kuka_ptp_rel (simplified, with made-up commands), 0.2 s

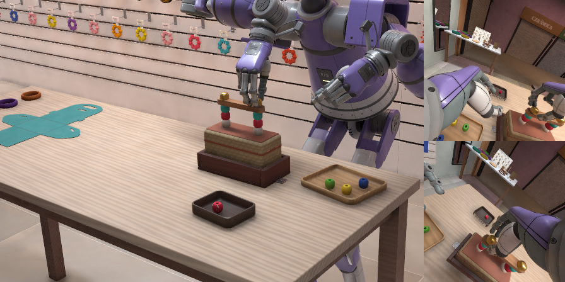R joints 143 7 -93 90 73 -81 79, 543 107 204, 0 -1 -100, 99 13 0, 27, tips 14 26 124, 24 69 125, 6 67 125, -10 41 59. L joints 47 56 16 125 73 -70 69, 512 260 226, 30 -76 -57, -93 -37 0, 22, tips 15 -21 124, 15 -73 125, 6 -43 74, -10 -40 66. Torso joints 325. Base. Camera 1856 1077 736, -71 -60 -36, -63 77 -5

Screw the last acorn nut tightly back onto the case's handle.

R: PTP_REL {A1 -3.52, A2 5.64, A3 3.09, A4 0.61, A5 5.26, A6 11.00, A7 -26.49}
R: GRIP(29.5)
R: SET_ring({ring_x 0.0, ring_y -0.7, ring_z 3.2})
L: PTP_REL {A1 -0.08, A2 -0.04, A3 0.01, A4 0.02, A5 -0.04, A6 0.02, A7 -0.02}
